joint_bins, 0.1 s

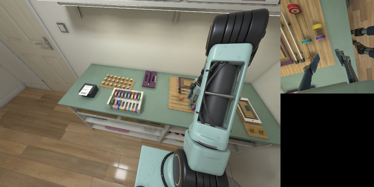R joints -2 40 -22 104 23 40 57, 503 -131 936, 1 0 -100, -100 1 -1, 66. Torso joints 433. Base. Camera -6 151 1563, 62 13 -78, 20 -98 0

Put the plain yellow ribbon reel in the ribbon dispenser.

138 134 129 120 129 130 120 122 128 128 128 128
